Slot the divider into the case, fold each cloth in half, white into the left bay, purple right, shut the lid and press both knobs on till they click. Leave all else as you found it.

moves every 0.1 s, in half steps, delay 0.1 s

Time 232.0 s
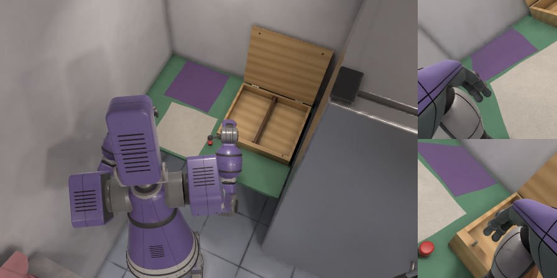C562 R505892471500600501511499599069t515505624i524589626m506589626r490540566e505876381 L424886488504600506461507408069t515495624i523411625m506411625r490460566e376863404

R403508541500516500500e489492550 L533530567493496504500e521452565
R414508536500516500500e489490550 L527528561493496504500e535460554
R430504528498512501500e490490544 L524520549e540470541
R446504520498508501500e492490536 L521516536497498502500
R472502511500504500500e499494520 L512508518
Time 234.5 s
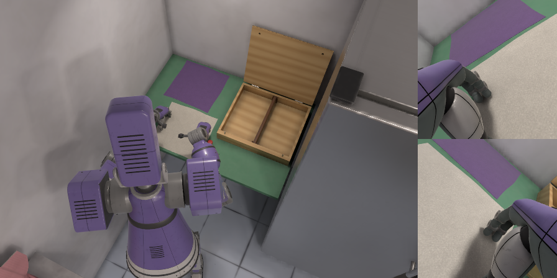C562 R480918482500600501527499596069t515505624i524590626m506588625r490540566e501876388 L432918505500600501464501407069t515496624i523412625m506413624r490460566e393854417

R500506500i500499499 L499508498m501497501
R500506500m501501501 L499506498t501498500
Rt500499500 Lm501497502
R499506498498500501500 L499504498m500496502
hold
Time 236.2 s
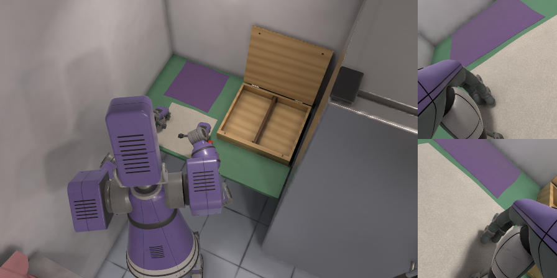C562 R480918482500600500527500596050t515513625i524572625m506585625r490540566e501876388 L432918505500600500464500407045t515484625i524428625m506420625r490460566e393855416

R500506500497500499500t501518498i499492499m500489499 Lt502482497i499507499m500512498r500500497
Rt501516498i500493499m500489499r500500497 L498506501t502482497i500507499m500508499r500500497
R501506502t501514497i500493499m500491499r500500497 L499506503500500500500t501487497i500507499m500507499r500500497
Rt501509498i500493499m500491499 L499506498498500501500t500493498i500507499m500506499r500500497
R501506497t500507498i500494499m500491499r500500497 Lt499499501i500505500m500503500r500500497
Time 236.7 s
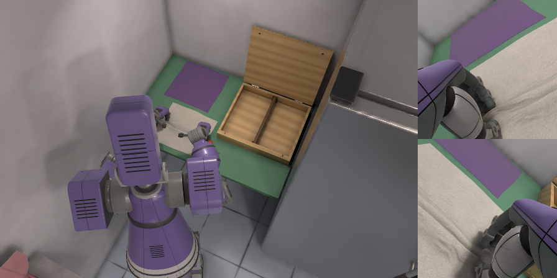C562 R480918482500600499526501596023t516531622i523562624m506575624r490540562e501876388 L432918505501600500464501407016t516466621i523436624m506435623r490460562e393855416

Rm500492499 L498508497t499503502m500501501r500499497
R501506497497500502500t500500501i500498501m500494500r500501497 L498508497497500502500t499505502i500503500r500499497
R501506497t500496502i500500501m500497501
Rt499495502 Lt500503501r500499500
R500508496i500501501r500502499 Li500502500m500500501r500500502
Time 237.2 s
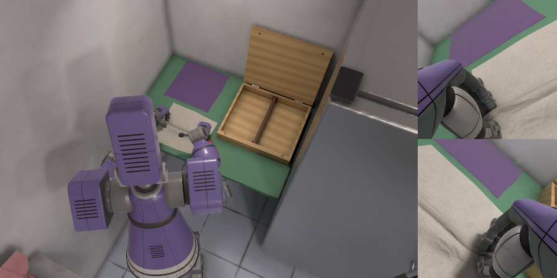C562 R480918482499600499526501596013t516534622i523556624m506568624r490541557e501875389 L433918505500600500464500407015t515468623i523438625m506438624r490459557e393854417

Rt499497501r500501501 Lt500502501r500500503
Rt500497501m500499501r500500502 Lr500501503
Rt500499501m500498501r500499504 Lt500499500i500503500m500501500r500501503
R500504496t500504499i500499500m500496500r500499502 L498508497t500495499i500505499m500503499
R501502497t501508498i500496499m500494499r500500499e510498505 L498504497t501490497i499508498m500505498r500499499
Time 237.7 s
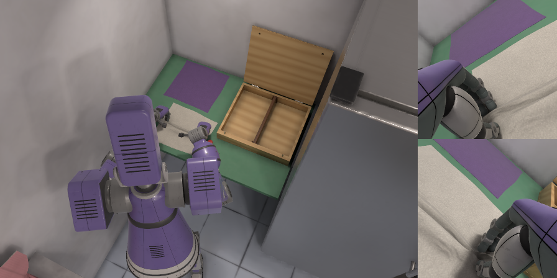C562 R480918482499600499526501596015t515532623i523556624m506568624r490541560e501875388 L432918505500600500464500407016t515469624i523439625m506438625r490459561e393854417

R501502497t501508498m500493499e513496506 Lt501490497m500505498r500500497
Rr500501497 Lr500500497
Rt500504499i500497500m499496499 Li500504499r500499497
Rm499496499r500501498 Li500504499m500502500r500499498
Rt500504499i499496499 Lt500498500r500499498
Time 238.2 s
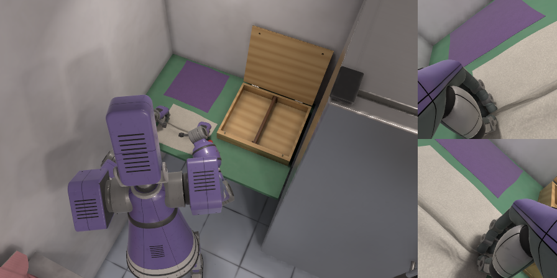C562 R480918482499600498526502596004t516538622i523553624m506562624r490542557e502875389 L432918505500600499464499407000t516459621i523445624m506444623r490458558e393854417

Rt500505499i499496499m500497500 Li499504499r500499498
Lt500497500m500502500
R500500500i499495499m500498500 Li499504499
R502494499t500506498m500498499 L499496498t500496499i499505499
R501488497t500507498i499494498m500497499 L499488498m499502500
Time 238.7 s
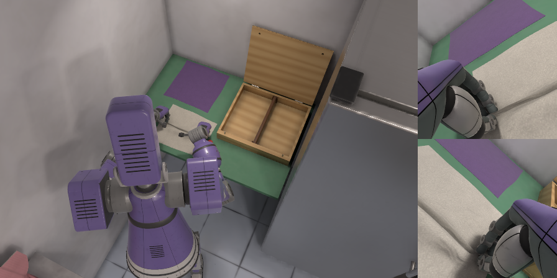C562 R480918482499600498526502596002t516539622i523552625m506558624r490543556e502875389 L432918505500600499464499407000t516459622i523445624m506446623r490457556e393854417

R501478497 L497476499t500496499i499505499
R502470496 L497470499t500495499m500502500
R503468498i499494498 L496470498i499505498m500502499
R503472498 L498474497t501494498i499506498m500503499
R502484499t502505499i498494498m500499500 L499484498
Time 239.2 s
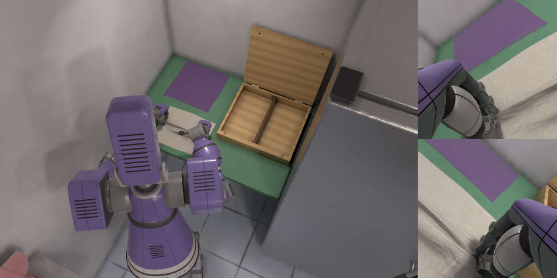C562 R481911481499600498526502596000t515542622i524551625m506556623r490543556e503875389 L431912504499600499464499407000t516459622i523447625m506447623r490457556e390855416

hold
Ri499495499 Lt500493498
Rt502505498i499494498m500499500
Rt500497503i500497500m501500503r500497510 Li499506498
Ri500501501 Lm500503499
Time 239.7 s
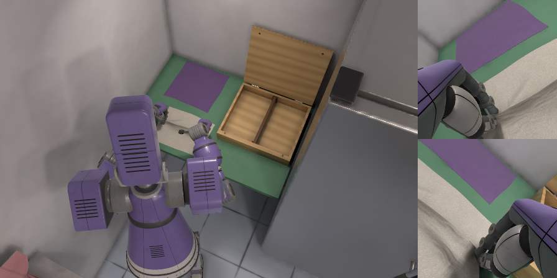C562 R481910481499600498526502596000t515543622i524549625m506555623r490543556e504875390 L431910504499600499464499407000t516459623i523447625m506448624r490457556e389855416

Rt501500502m500498502
R500500500t501501500m500499500 L500500500t501492497
Rt501506498i499498499m500496498r500501500 Li499506498
R498498501t501507497m500497498r500501499
R497494502502500499500t501498500i501509502m500505500
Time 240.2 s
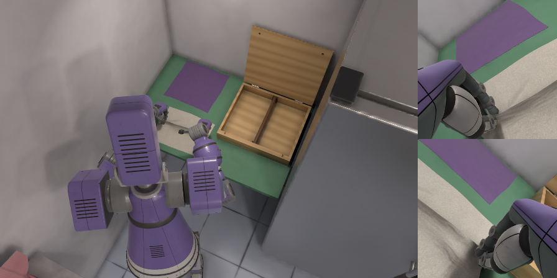C562 R481910481499600498526502596000t514542624i523548625m507553625r490540566e504875390 L432910504500600499464499407000t516459623i524448625m506448624r490457556e390855416

R494490506503500498500t501483501i503520502m501518501r500499500
R493492507503500498500t501475501i501528501m500522501r500499501 Lm500503499
R494496506t500478500m499519500r500500501 Li498506498
Ri499513498m499510500
R498500501
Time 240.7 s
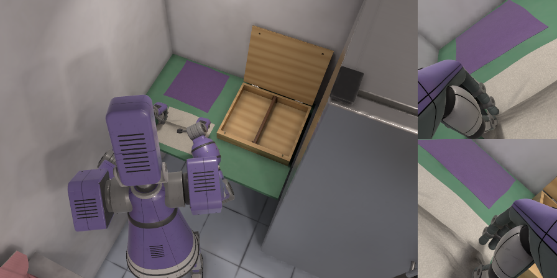C562 R480908482500600500526500596039t515520625i524574627m507574625r490540566e503874391 L431910504500600499464499407000t516460623i524448625m506448624r490457556e389855416

Lm500503498
hold
Li499506498
R500502500
R500510500
R500516500
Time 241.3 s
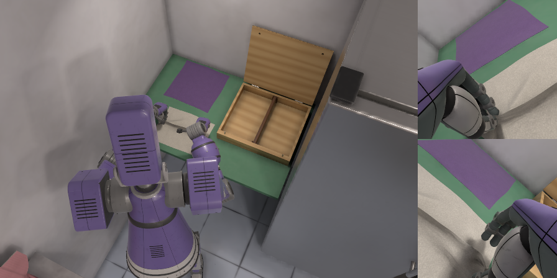C562 R480908483500600500526500596048t514515624i524579625m506578625r490540566e502874391 L431910504500600499464499407000t516460623i523449625m507449624r490457556e390855416

R498520501
R498522501
R498524501
R498524501
R498522501
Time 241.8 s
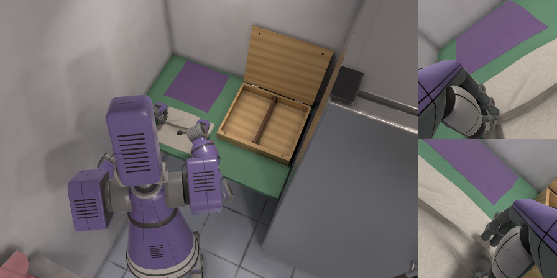C562 R479914483500600500526500596048t514515624i524579625m506578625r490540566e502875390 L431910504500600499464499407000t516460623i523449625m507449624r490457556e390855416

R500520500
R500512500
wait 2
Rt501502500i500499500m500499500
Rt501507500i500495500m500495500
Rt500506500
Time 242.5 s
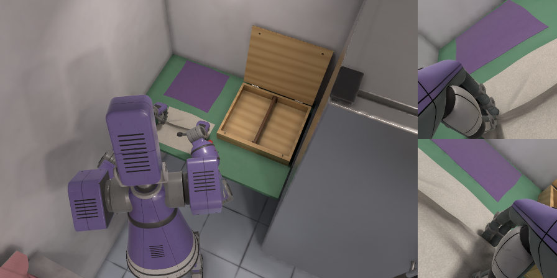C562 R479917483500600500526500596047t515516624i524578625m506577625r490540566e501875390 L431910504500600499464499407000t516460623i523449625m507449624r490457556e390855416

Rt500505500i500495500m500495500
Rt500504500i500495500m500495500
Rt500504500i500495500m500495500
Rt500504500i500495500m500495500
Rt500504500i500495500m500495500
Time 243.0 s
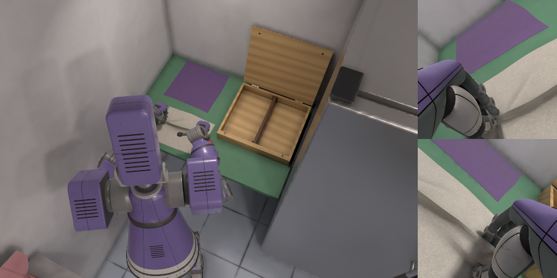C562 R479917483500600500526500596030t515524624i524569625m506569625r490540566e501875390 L431910504500600499464499407000t516460623i523449625m507449624r490457556e390855416

Rt500504500i500495500m500495500
Rt500505500i500495500m500495500
Rt500505500i500495500m500495500
Rt500505500i500495500m500494500
Rt500505500i500495500m500494500
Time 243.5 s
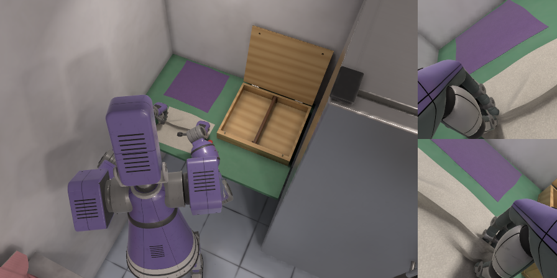C562 R479917483500600500526500596017t515530625i524562625m506562626r490540566e501875390 L431910504500600499464499407000t516460623i523449625m507449624r490457556e390855416

Rt500505500i500495500m500494500
Rt500505500i500495500m500494500
Rt500505500i500494500m500494500
Rt500506500i499494500m500494500
Rt500506499i499493499m500494499
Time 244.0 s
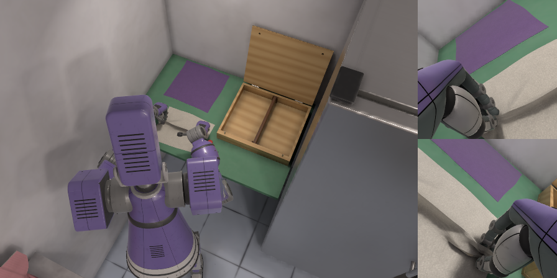C562 R479917483500600500526500596002t515537625i524555626m506553626r490540566e501875390 L431910504500600499464499407000t516460623i523449625m507449624r490457556e390855416

Rt500508499i499493498
Rt500509497i499495498m500495497
Rt501514496i498494498m499493496r500500498
Rt501519494i497491497m499490495r500500497
Rt501519494r500500497
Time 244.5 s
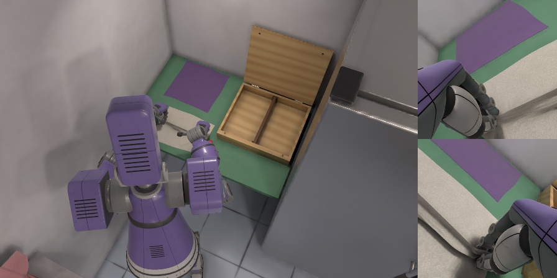C562 R479917483500600500526500596000t515537626i525552626m507552627r490540564e501875390 L431910504500600499464499407000t516460623i524449625m507449624r490457556e390855416

Rr500500497
Rr500500497
Rm497489495r500500497
Rr500501497
Rr500501497
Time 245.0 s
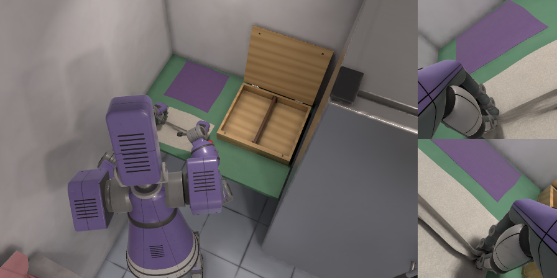C562 R479917483500600500526500596000t515537626i524551626m506551627r490541559e501875390 L432910504500600499464499407000t516460623i524449625m507449624r490457556e390855416

Rr500501497
Rr500501498
hold
Rr500501499
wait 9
R502494499
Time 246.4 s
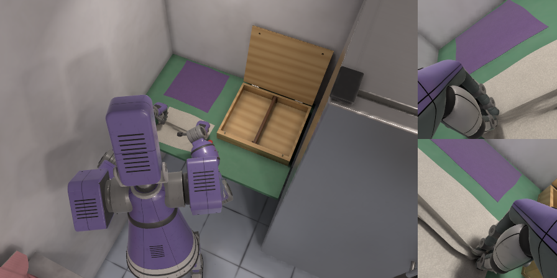C562 R479917483500600500526500596000t515537626i524551626m505551627r490543556e501875390 L431910504500600499464499407000t516460623i524449625m507449624r490457556e390855416

R503484498
R503472498
R502464496
R502470496
hold
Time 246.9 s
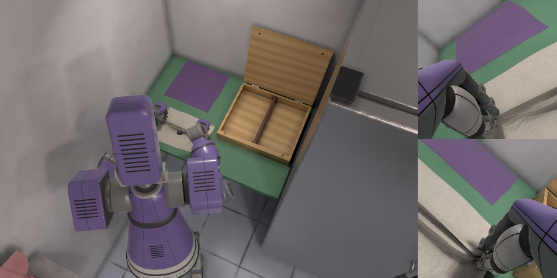C562 R480911482500600500526500596000t515537626i524551626m505551627r490543556e502875390 L432910504500600499464499407000t516460623i524449625m507449624r490457556e390855416

hold
R500500500
hold
R500484500 L500484500
R502460499503498501500 L500460500503500501500
R502432499504498502500 L500434500504498502500
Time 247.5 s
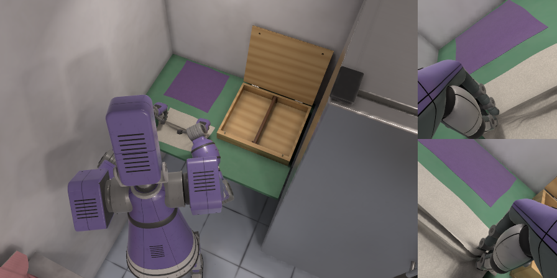C562 R480909482500600500526500596000t515537626i524551626m505551627r490543556e502875390 L432909504500600499464499407000t516460623i524449625m507449624r490457556e389855416

R502416499504498502500 L502418499504498502500
R498408501504498502500 L500408504504500502500
R492402503507498503500e503488534 L498402511506502501500
R480406506507502503500e489486543 L489406524507506503500
R467410512507508503500e478482550 L482410538507512503500
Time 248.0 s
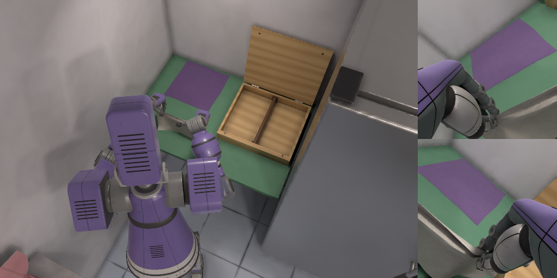C562 R479888483498600505525496597000t515537626i524551626m505551627r490543556e503873395 L432888505498600503464502407000t516460623i524449625m507449624r490457556e386852418

R451422517508514505500e476476558 L473422551507518503500
R439434523509518503500e480468565 L466434562508522505500
R437452524509520503500e486466564 L465452563507522503500
R440462525509520503500e482466557 L469460563508522502500
R450476518507516503500e471476540 L473476551506518501500
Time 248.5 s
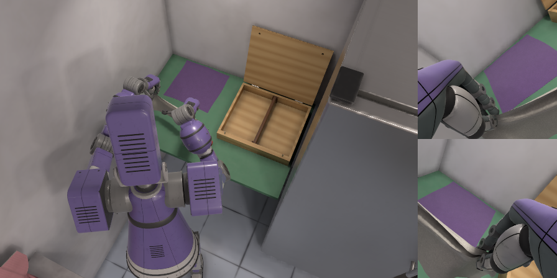C562 R465867488496599514539489591000t515537626i524551626m505551627r490543556e497864413 L424868521497599511448507415000t516460623i524449625m507449624r490457556e385835430

R459482514506512501500 L478482540506516501500
R473490510503508501500 L486488526506510501500
hold
L499500503
R502500499
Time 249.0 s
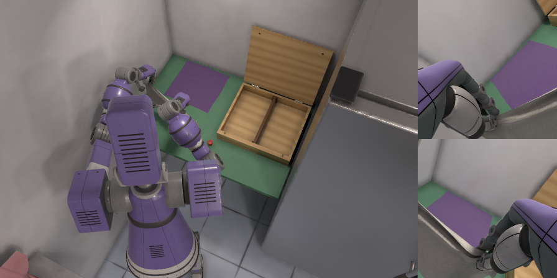C562 R457864491497599517546486588000t515537626i524551626m505551627r490543556e492862417 L420864528497599514440510421000t516460623i524449625m507449624r490457556e387828433

hold
hold
hold
hold
hold
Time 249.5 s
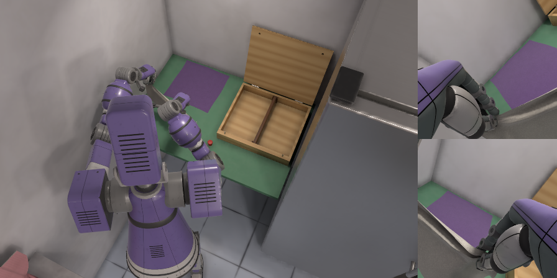C562 R457864491497598517546486588000t515537626i524551626m505551627r490543556e492862417 L420865528497599515440510421000t516460623i524449625m507449624r490457556e387828433

hold
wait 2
B501501497
B504503491
B507506483
B511509474
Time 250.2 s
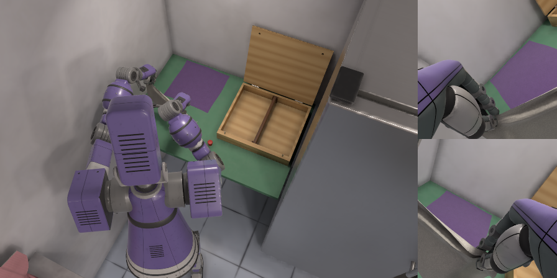C562 R458864491497598517547486587000t515537626i524551626m505551627r490543556e492862417 L422864529497599515439510421000t516460623i524449625m507449624r490457556e387828434

B514511465
B517513457
B520516450
B523518444
Lt501491497 B526519438
